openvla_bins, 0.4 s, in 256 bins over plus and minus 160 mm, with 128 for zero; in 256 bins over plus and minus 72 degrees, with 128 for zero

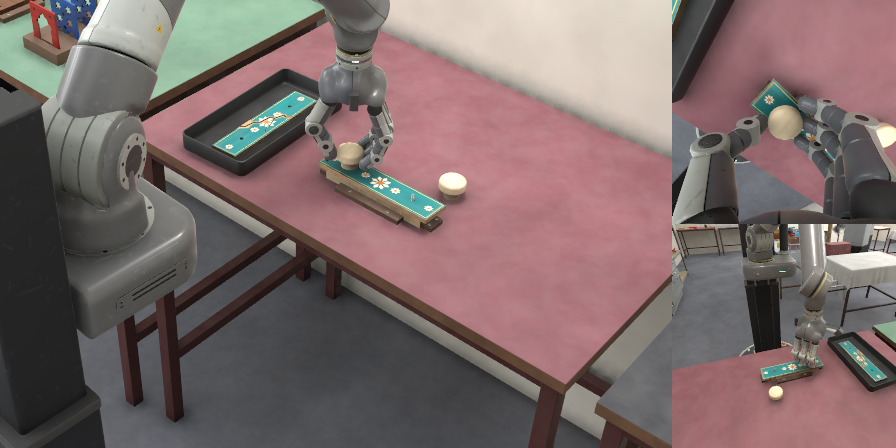R 23 -130 1938, -4 77 63, 100 1 4, 43, tips 0 -32 176, 30 26 177, 0 34 179, -30 26 177. Base. Camera 1988, 3 -78 -63

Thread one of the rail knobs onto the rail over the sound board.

128 127 129 125 197 184 46 128 128 128 128 128 128 128 128 128 128 128 128 128 128 128
